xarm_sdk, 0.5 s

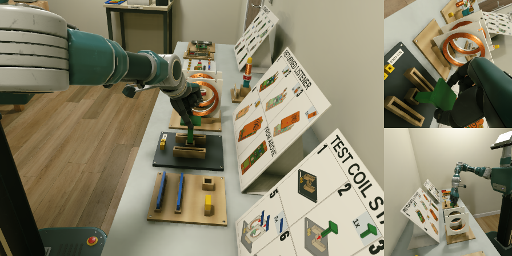R 526 -47 113, 41 -3 -91, 11 99 2, 26, tips 15 17 125, 15 71 126, 6 45 63, -10 42 56, -22 41 51. Base. Camera 460 -763 526, 8 85 -52, 100 -7 4
arm.set_servo_cartesian([526.1, -47.4, 113.0, 178.8, 24.0, 173.0])
arm.set_gripper_position(233)
arm.move_thumb(15.0, 17.1, 124.6)
arm.move_index(15.5, 71.3, 125.6)
arm.move_middle(6.3, 45.3, 62.7)
arm.move_ring(-10.0, 42.1, 56.3)
arm.move_little(-21.6, 41.4, 51.3)
base.move(0.0, 0.0, 0.0)

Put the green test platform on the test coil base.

arm.set_servo_cartesian([527.9, -44.1, 109.5, 180.0, 23.3, 173.0])
arm.set_gripper_position(99)
arm.move_thumb(15.3, 27.1, 123.4)
arm.move_index(16.4, 62.1, 124.0)
arm.move_middle(6.4, 44.6, 62.4)
arm.move_ring(-10.4, 41.6, 56.8)
arm.move_little(-21.0, 40.6, 52.0)
base.move(0.0, -0.1, 0.0)
